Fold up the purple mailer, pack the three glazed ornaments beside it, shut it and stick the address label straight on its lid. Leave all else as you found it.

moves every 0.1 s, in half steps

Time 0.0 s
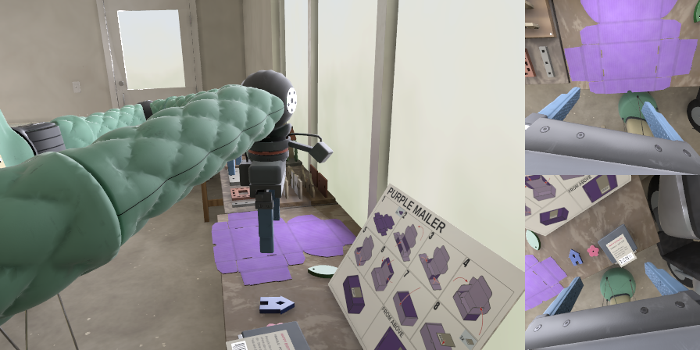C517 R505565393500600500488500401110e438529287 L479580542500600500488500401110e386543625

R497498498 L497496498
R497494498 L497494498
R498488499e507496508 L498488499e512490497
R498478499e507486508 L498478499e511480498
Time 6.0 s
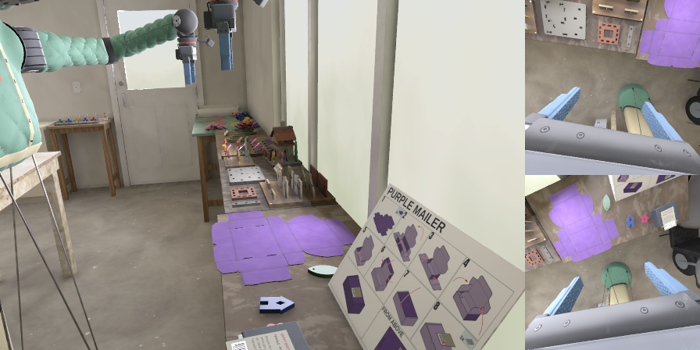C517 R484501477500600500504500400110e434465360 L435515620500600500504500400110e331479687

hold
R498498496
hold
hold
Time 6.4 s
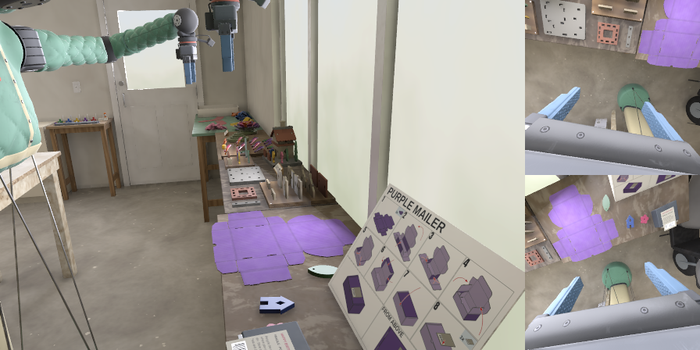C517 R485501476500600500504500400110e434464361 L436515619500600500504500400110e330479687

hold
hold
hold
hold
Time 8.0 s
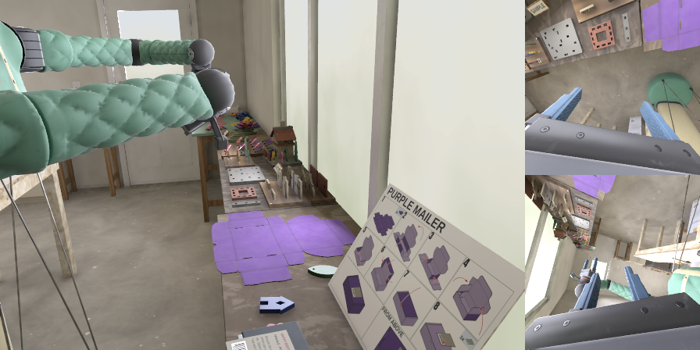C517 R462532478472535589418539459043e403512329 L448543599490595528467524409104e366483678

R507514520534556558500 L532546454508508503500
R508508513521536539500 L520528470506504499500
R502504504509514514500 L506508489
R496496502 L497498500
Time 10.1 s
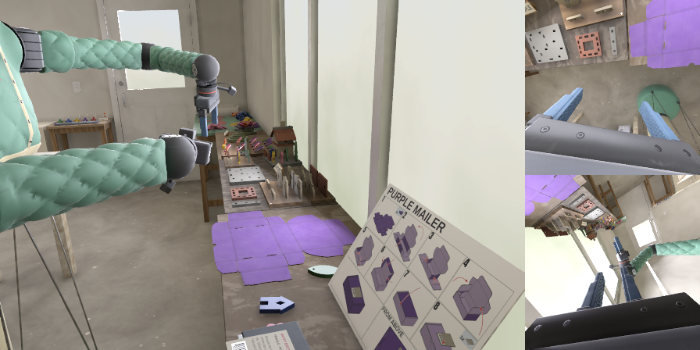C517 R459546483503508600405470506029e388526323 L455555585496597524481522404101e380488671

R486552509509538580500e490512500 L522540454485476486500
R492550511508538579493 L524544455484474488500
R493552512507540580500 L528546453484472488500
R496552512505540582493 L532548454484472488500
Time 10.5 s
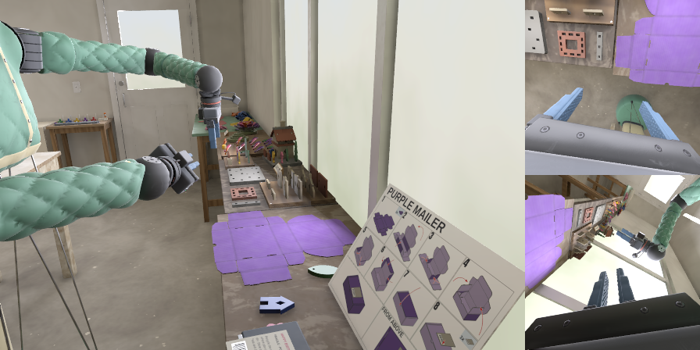C517 R457558485527511596445420525016e385527322 L461565575502599512502512401101e385494668

R498554513504540581500 L534548458484472491500
R498556516499542580491 L534548458485474493500
R498558516495542576500 L537550461486474495500e539530469
R497556518493540572500 L538550463488476496500
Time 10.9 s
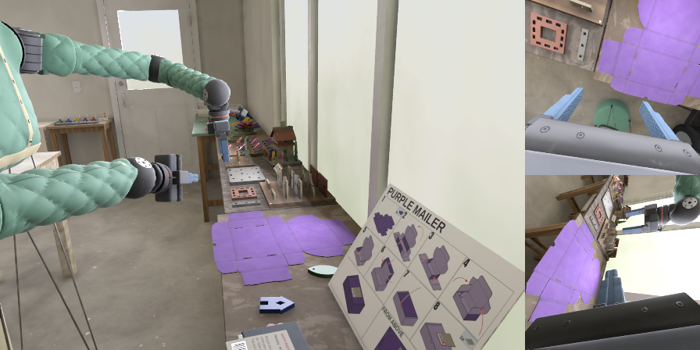C517 R457571488543532584509405531000e392525326 L470577566505600502523501403101e391501663

R495558519488538569500 L538548466490478497500
R494560521484536563500e568494552 L535548467491478498500
R494560521480536560500e571500562 L534550468494480498500
R493560522474534558500 L534550468496484499500
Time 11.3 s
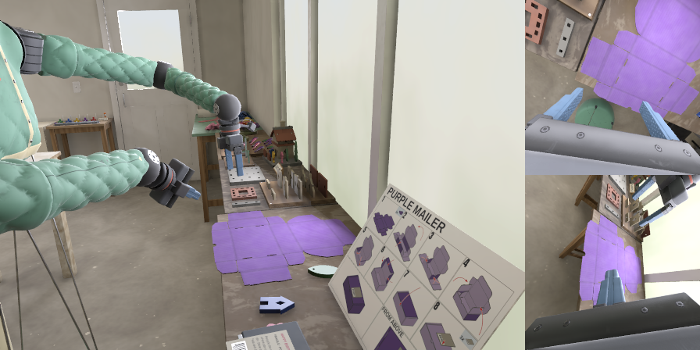C517 R457585493541562567562427530000e405525336 L478589558506600497539495408101e398508657

R496560522467532553500 L534552468496486502500
R497562520462530549500 L534552468498488503500
R498566519456528547500 L531554466502492504500
R499564517452526546500 L529552462505494506500e553532437
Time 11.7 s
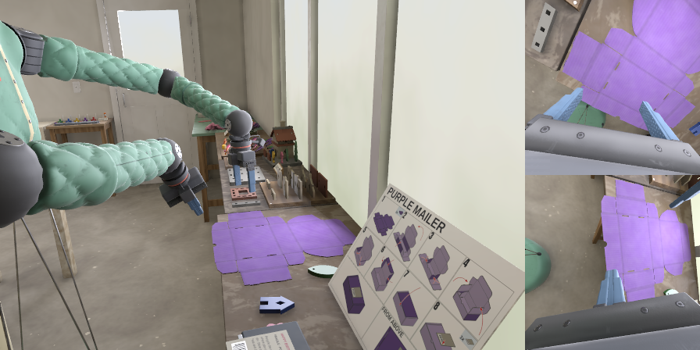C517 R456599497524589538590465526000e423524355 L486601551504600496547495412101e405515648

R500566513446524544500 L524554455509500512500e564528423
R502566511445520539500 L521554453513510515500
R499560514465512523500 L512554461510520507500
R494558518e517526563 L503556470503526500500
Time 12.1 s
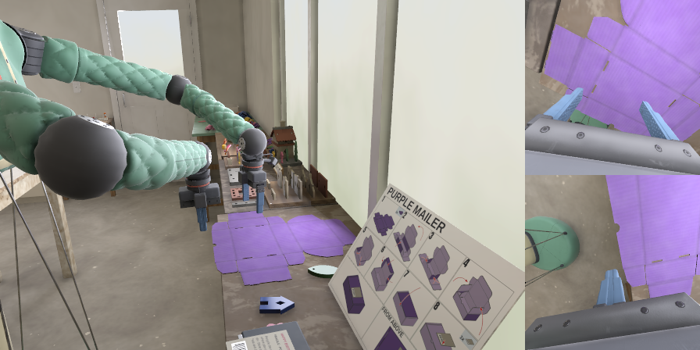C517 R457614501500600502598499519000e437526380 L492614542495600504541505409101e416521633

R491556518497502500500 L500554477499530494500
R494554518 L500550477498530493500
R495544516 L499542482498522496500
R497530510 L502530487500516497500
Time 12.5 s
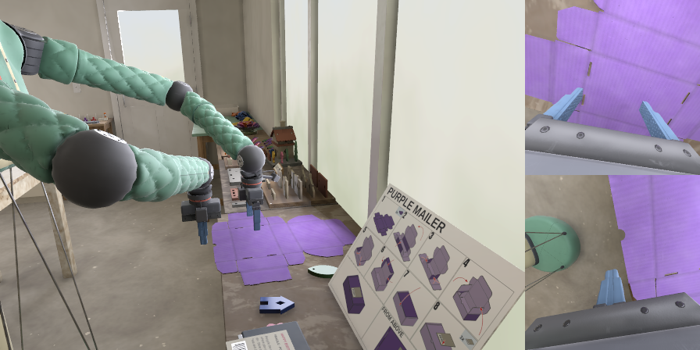C517 R456625505500600500598500518000e437532387 L492625539498600503523503403101e418526629

R499516504 L502514491500510497500
R499506502500500500500 L498504496
L498498499
hold
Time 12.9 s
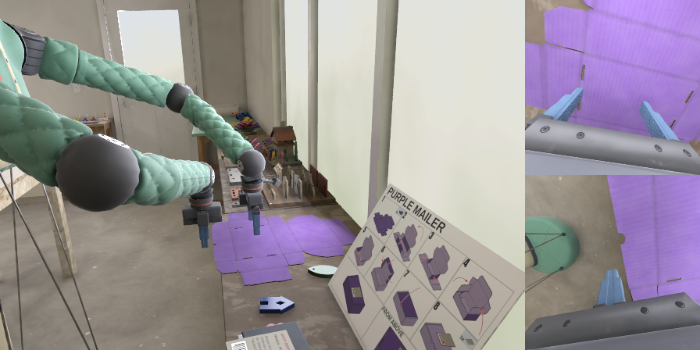C517 R456629506500600500598500518000e437534388 L492629537500600503518503402101e418527628

hold
hold
R501512498 L497518498e509512482
R504524498 L494536498e508520476
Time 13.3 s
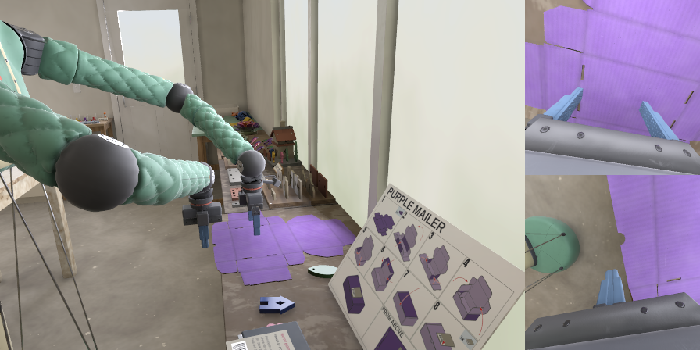C517 R456630506500600500598500518000e437534388 L492630537500600503518503402101e418528627

R504522498 L496534499
R504512498 L497520498
R501508498 L497512498500500500500
L496512499
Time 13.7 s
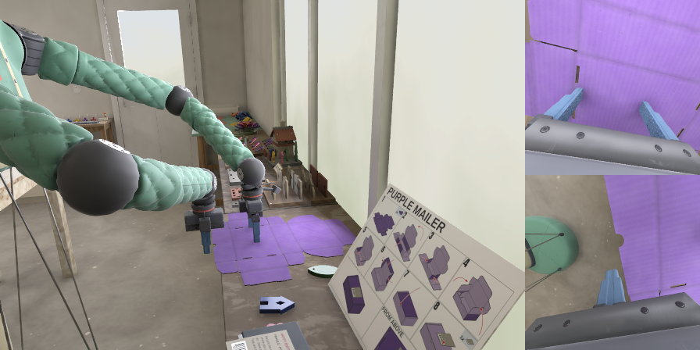C517 R457634506500600500598500518000e436536389 L492635537500600502518502402101e418530626

R500500500 L496514499
L496516499
hold
R500498497
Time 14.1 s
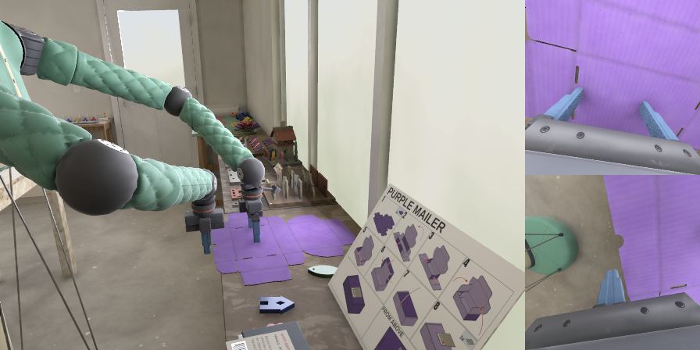C517 R458634507500600500598500518000e436536390 L492635537500600500518500402100e417531626

hold
hold
R500506500 L496522499
R506512502 L497528498
R518508503
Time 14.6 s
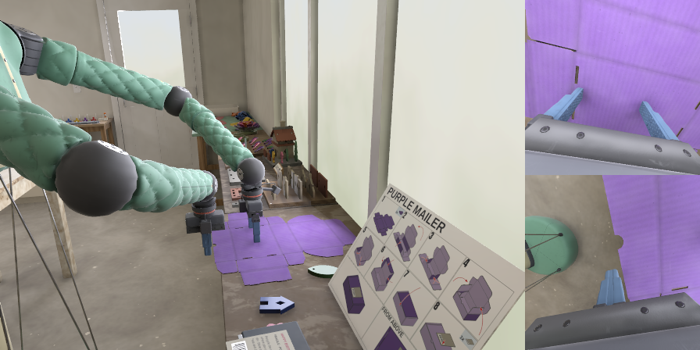C517 R458636507500600500598500518000e436537390 L492635537500600500518500402100e417531626

R528502503
R519498502
L496530499
R510492500
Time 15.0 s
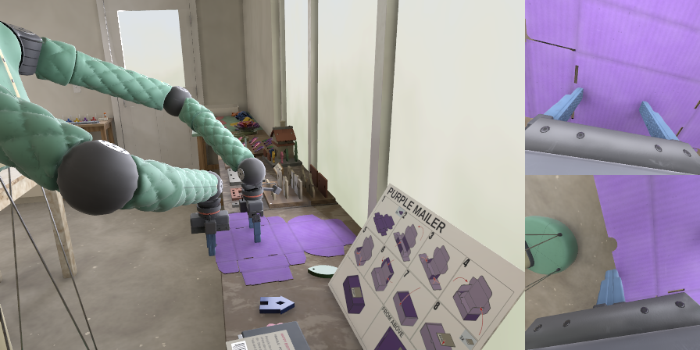C517 R461636507499600500598501518000e436537392 L493635537500600500518500402100e418531626

R508484499
R510474500502500497500
R512470501504500498500
R513466502507500498500e504484491
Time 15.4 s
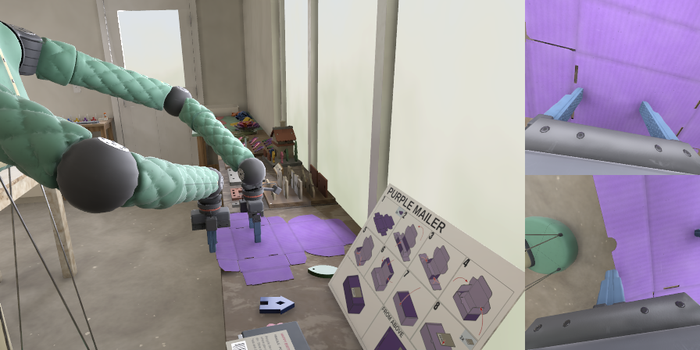C517 R462633507499600500598501518000e437536391 L493635537500600500518500402100e418531626

R516464502511500498500e502484484
R520462503513502500500
R525464504513502500500
R529466505513500500500
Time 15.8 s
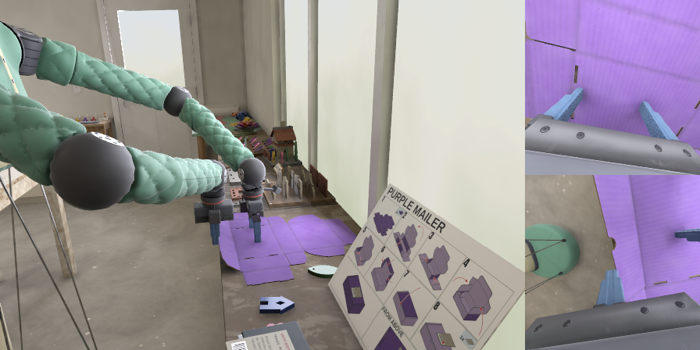C517 R465626508497600509598501518000e437533387 L493635537500600500518500402100e418531626

R535466507516500499500
R541472506516502499500
R545480507516502499500
R545490507516500502500
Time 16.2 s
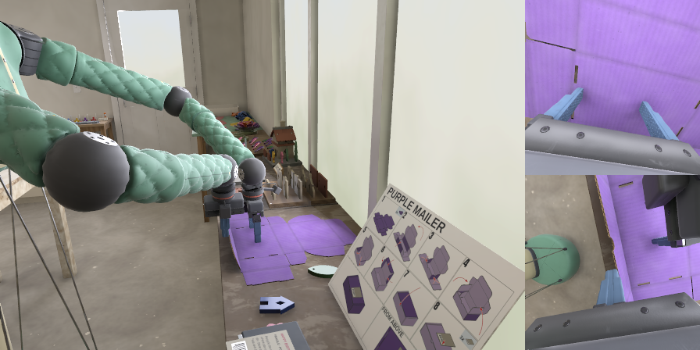C517 R472621509496598518598501518000e436533384 L493635537500600500518500402100e418531626

R546498505516500502500
R544508506514502501500e497514508
R542516504514502501500e496518509
R535526504514500501500e492528511
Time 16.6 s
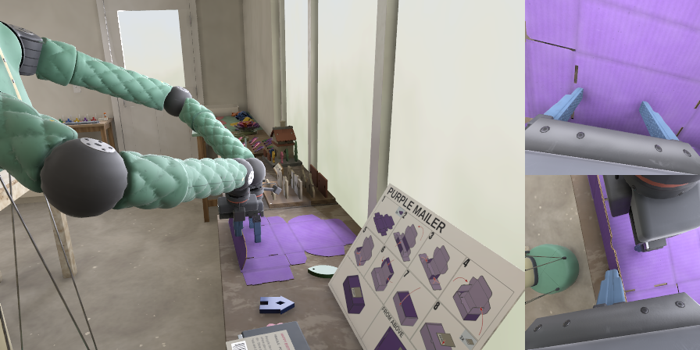C517 R482622511494595531598501517000e434535384 L493635537500600500518500402100e418531626

R529534502514500501500e490532513
R522534501
R514534501
R512536501
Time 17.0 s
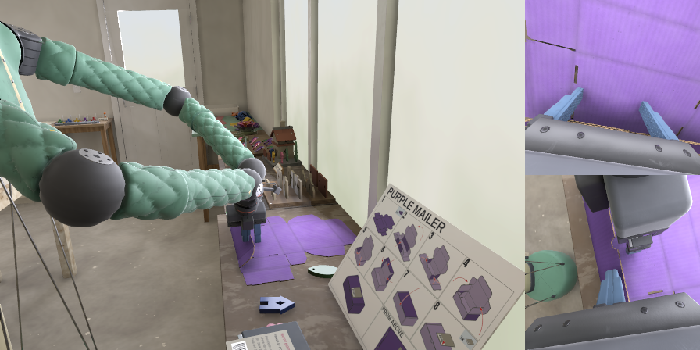C517 R487627512493593537598500518000e433539385 L493635537501600500518500402100e418531626

R508536499
R505524496
R501510496
R493492492
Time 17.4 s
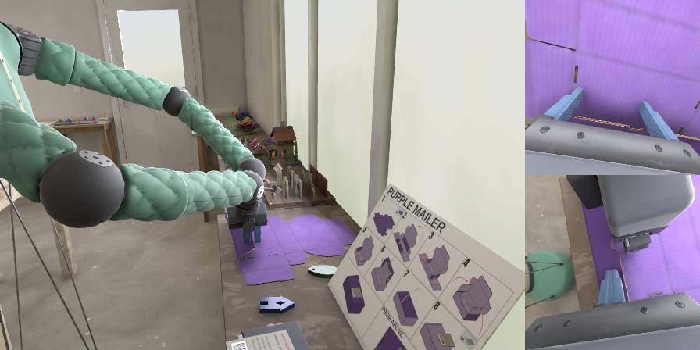C517 R487628512493592537598500518000e433540386 L493635537501600500518500402100e418531625

R483476489494500498500
R471466485490500497500
R460464480487502498500
R458472473487502498500
